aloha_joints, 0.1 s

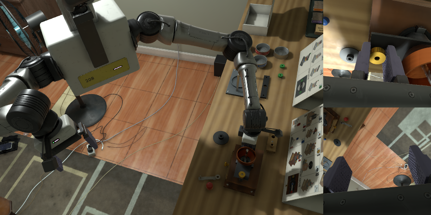R joints 110 40 -78 97 -75 98 60, 522 -168 587, 18 19 -96, 4 -98 -18, 94. L joints 57 59 -74 87 74 -76 -110, 521 420 139, 0 0 -100, 67 -74 1, 24. Torso joints 431. Camera 981 -41 1202, -60 17 -78, 42 90 -14
[0.989, 1.029, -1.286, 1.520, 1.288, -1.332, -1.923, 0.25, 1.925, 0.695, -1.362, 1.687, -1.303, 1.703, 1.048, 1.00, 0.431]

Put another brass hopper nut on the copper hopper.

[1.001, 1.032, -1.311, 1.519, 1.298, -1.319, -2.453, 0.00, 1.925, 0.696, -1.362, 1.688, -1.303, 1.703, 1.048, 1.00, 0.431]
